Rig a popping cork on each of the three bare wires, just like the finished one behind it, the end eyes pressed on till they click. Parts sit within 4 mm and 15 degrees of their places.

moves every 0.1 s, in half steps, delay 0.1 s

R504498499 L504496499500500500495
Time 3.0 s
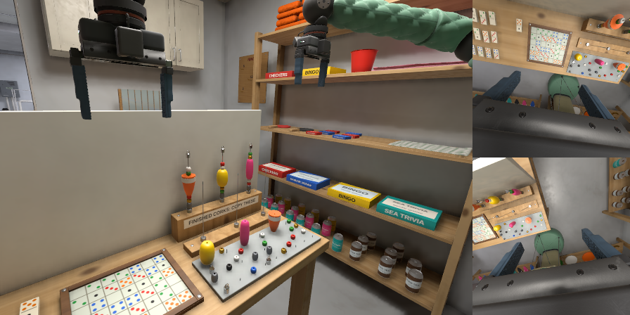C514 R558488436500600500580500559110e684452431 L456509344500600500580500559110e463441217

R510498505 L514500503
R521498511 L531506513500500500483
R538498524 L557512524
R552498536 L580518535500500500488e493492555
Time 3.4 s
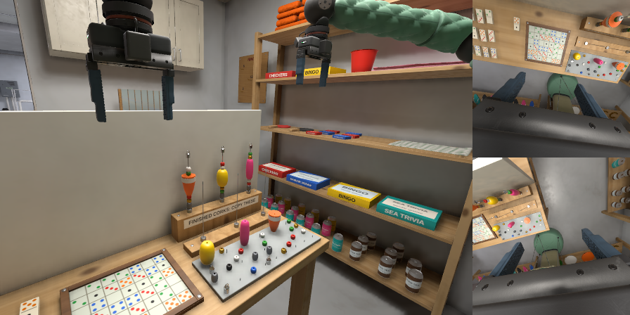C514 R562488438500600500580500559110e687454431 L462511346500600500580500559093e464439220

R563498545e539524505 L597526541e484498566
R564498544e541524503 L601530546500498500488e475510574
R555496537e535522503 L603532544e474510581
R540498526e522518504 L599532543501498499488e471518584
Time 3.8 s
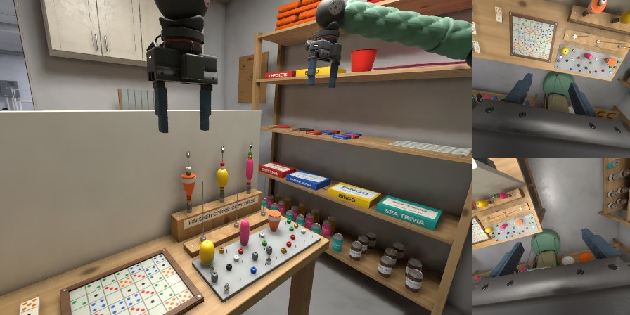C514 R574488447500600500580500559110e697459432 L482517355499600499580501560069e461439232

R523496514 L600534544e467522592
L600536541501498499488e471524599
R501496499 L600540541e470534606
L599540543501500499489e474536611
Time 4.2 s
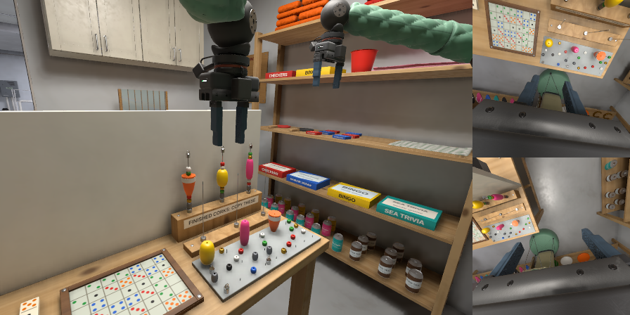C514 R577488450500600500580500560110e699460431 L502525364500600500579501561045e456443250

L596542543501500499500e483532612
L594544541501498499493e487534617
L586546535e498526607
L574548530500500500497e507518597
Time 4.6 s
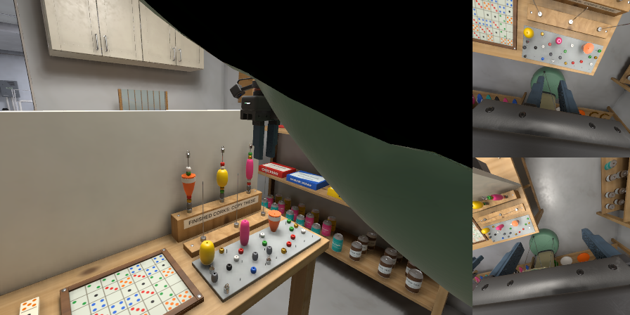C514 R577488450500600500580500559110e699460431 L521534373500600500579501562027e454448271

L556544522501500499500e500528581
L538540515e480554567
L520528507e471560548
L510524502e479548536
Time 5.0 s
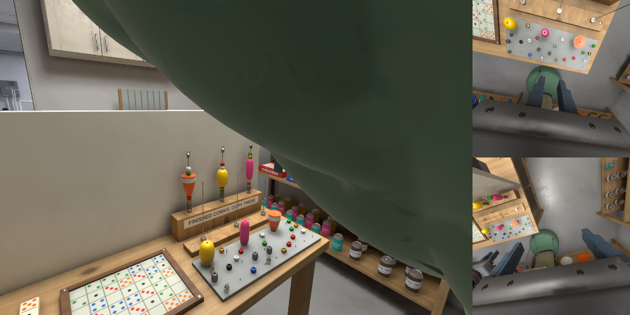C514 R577488450500600500580500559110e699459431 L530543377500600500579500562024e452455283

L504512499500500500500e489528524
L503504497
hold
hold
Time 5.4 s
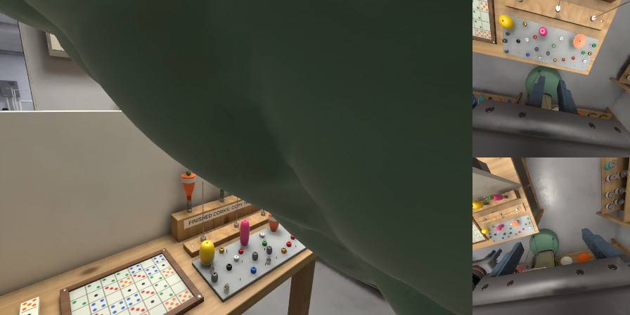C514 R577488450500600500580500559110e699460431 L531545378500600500579500562024e451457285

hold
hold
hold
R499494493 L497496494
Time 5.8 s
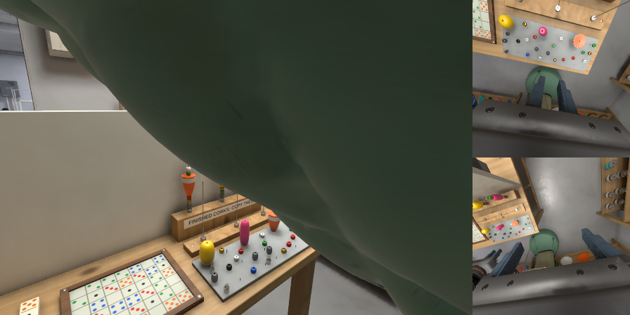C514 R577488450500600500580500559110e699460431 L530545378500600500579500562024e451457285

R499494493
hold
hold
L496518498
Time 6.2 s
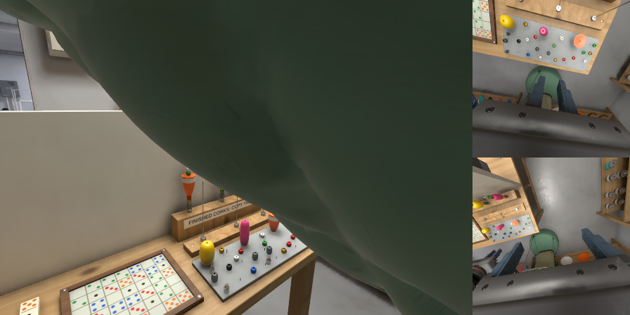C514 R577487449500600500580500559110e699459431 L530544377500600500579500562024e450457285

L493540498
L487570498500498500500e485538525
L483592499e480552532
L483606499e476564536
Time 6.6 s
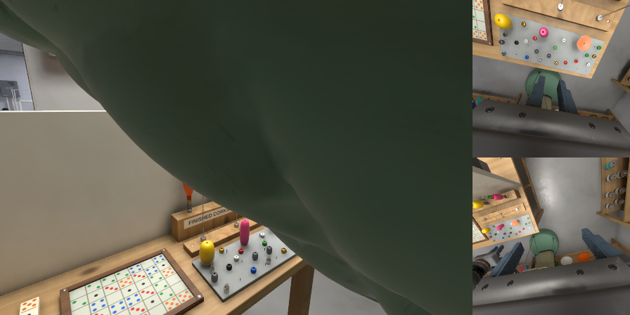C514 R577487449500600500580500559110e699460431 L528558378500600500578500562024e448463288

L484606501e476570538
L487598498500498500500e476572536
L490586498e477568531
L494566497e482556525
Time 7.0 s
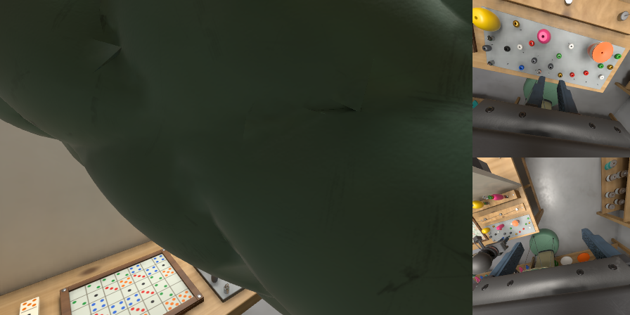C514 R576487449500600500580500559110e699460431 L525579378500600499577500563024e444476294

L497548497e488544519
L499532499e489538515
L499522499e492530512
L500510497
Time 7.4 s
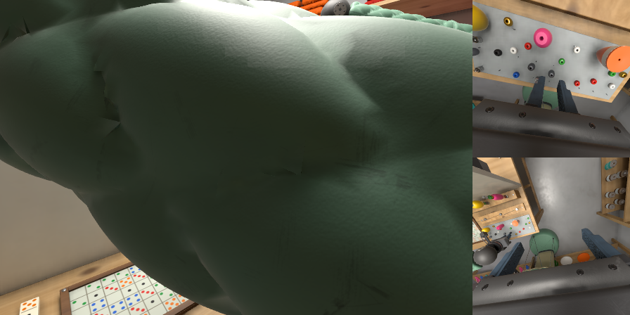C514 R577487449500600500580500559110e699459431 L524587378500600499578500563024e442483297

L500502497
hold
hold
hold
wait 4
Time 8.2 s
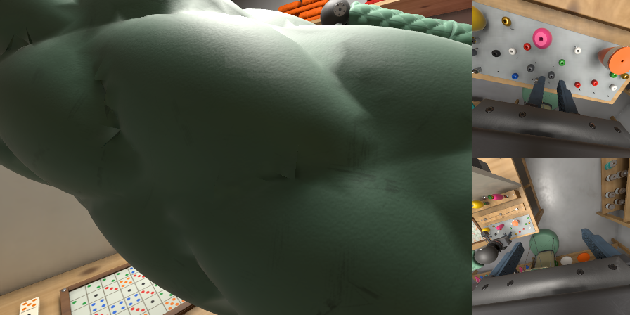C514 R577487449500600500580500559110e699459431 L525587378500600499578500563024e442483297

L503512497e495522510
L502520496
L499516496
hold
hold
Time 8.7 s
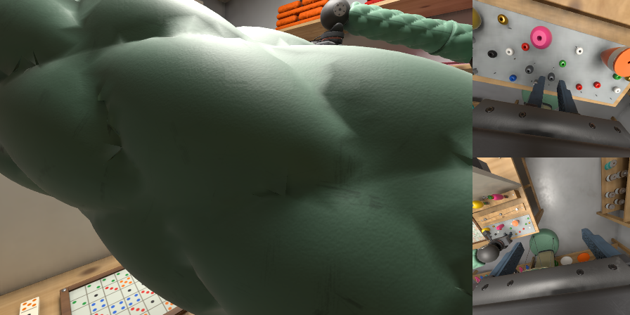C514 R576487449500600500580500559110e699460431 L525590378500600499578500563024e441485298

hold
R492510485500500500460 L495478494
R483526472500500500460 L486458488
R471548456500500500460 L467440473
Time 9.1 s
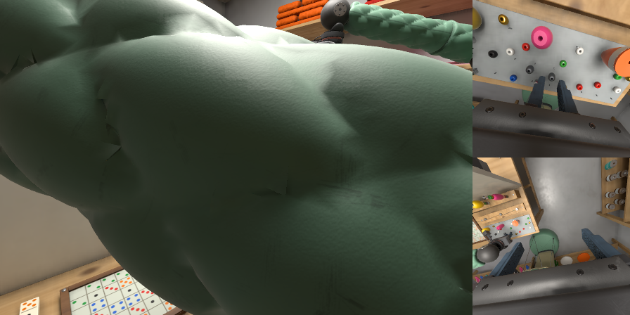C514 R576489448500600500580500559110e698460432 L524588377500600499578500563024e441483295

R461562446500498500460e467504514 L445432458e476488411
R455574436500498500460e460502515 L428428444e470496387
R452574433500498500460e455504516 L421434440e470500381
R454578431500498500476e451506520 L417436438e476504379
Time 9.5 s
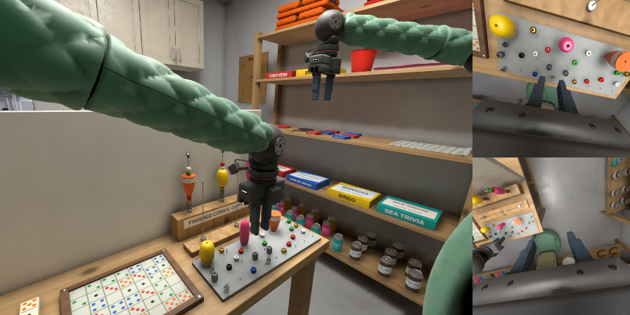C514 R568503437500600500580500560037e692460434 L512575369500600500578500563024e436480272

R456578437e448506520 L418442440500500500500e481512382
R458578439e444506519 L418444440e486518383
R455578436e435506518 L415444437e491522383
R456578434e433506518 L415446434e495526388
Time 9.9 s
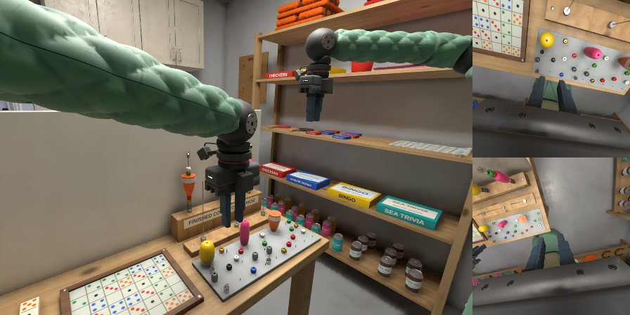C514 R559519425500600500579500561024e683460436 L495563357501600500578499563024e433483246

R456578434500498500500e428506516 L415448434e499530392
R458580436e423508516 L414448435e502534398
R456580437e420512516 L414448438e506536405
R456580437499498501500e416514514 L414448438e506538411
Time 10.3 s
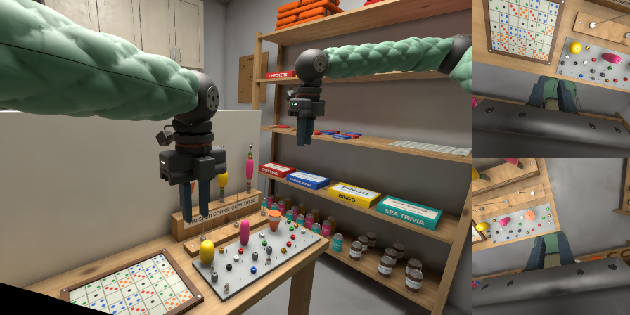C514 R549536411501600500579499561024e669461439 L477553343501600501578499563024e434490222

R458580439e413514511 L417452435e509540418
R459580437 L418452437e512536427
R460578439501498501500 L426458443e511532441
R459580440 L441464456e508526458
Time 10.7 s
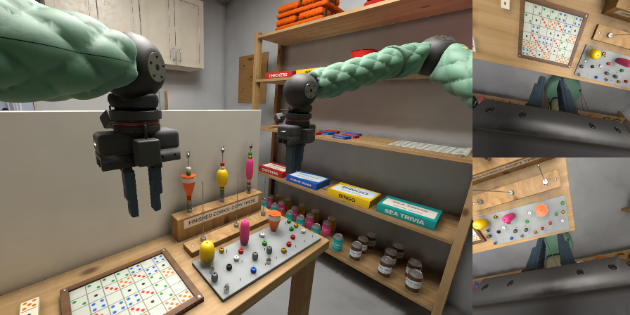C514 R540553399501600500578500562024e651462440 L460544330501600501578499563024e436498205

R459582440 L460476468e504520478
R462578443499498501500 L482488486
R463580442 L496494496
R467570449
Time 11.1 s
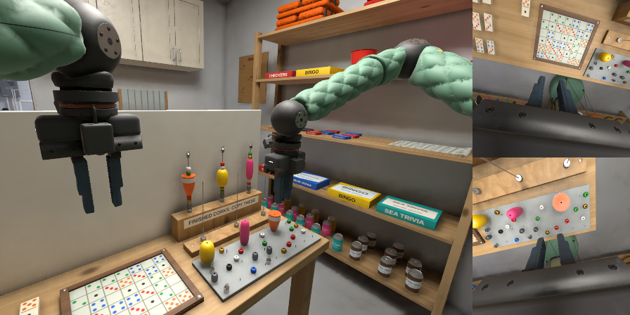C514 R531570387500600500578500563024e632467440 L452540325501600500578499563024e437501201

R472558458
R480548467e438524494
R487538477
R492528485
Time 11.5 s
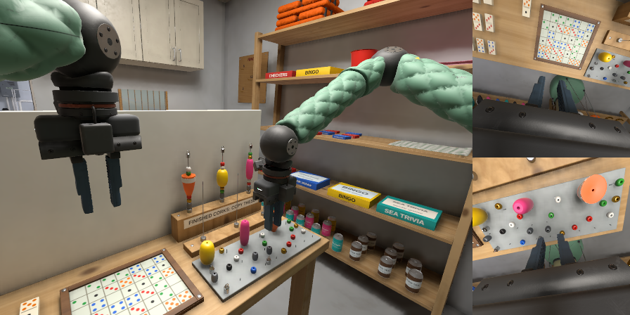C514 R525583378500600500577500563024e620471439 L452540325500600500578500563024e437501201

R497518494
R501508499
hold
hold
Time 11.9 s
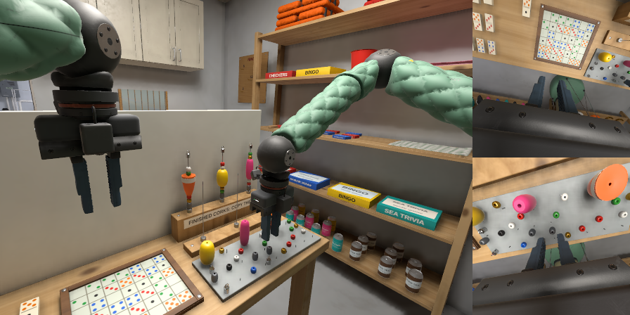C514 R524586377500600500577500563024e618473439 L452540325500600500578500563024e437501201

hold
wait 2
R506498503 L507496502
R508498503
hold
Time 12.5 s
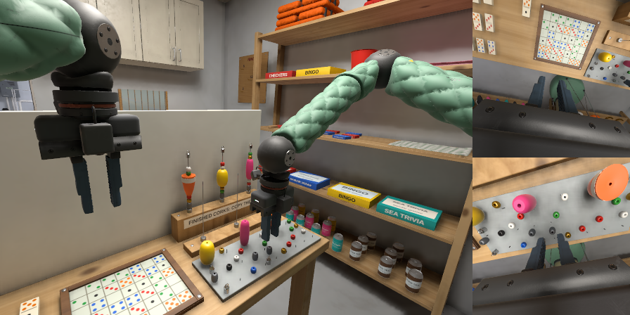C514 R524586378500600500577500563024e619473439 L453540325500600500578500563024e437501201

L503496500
R501496499
hold
R501506499
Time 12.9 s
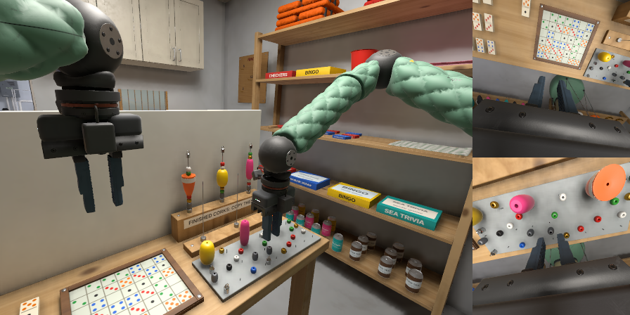C514 R525586378500600500577500563024e619473439 L453540325500600500578500563024e437501201

R500526500
R501540501
R501546501e473528503
R501540501
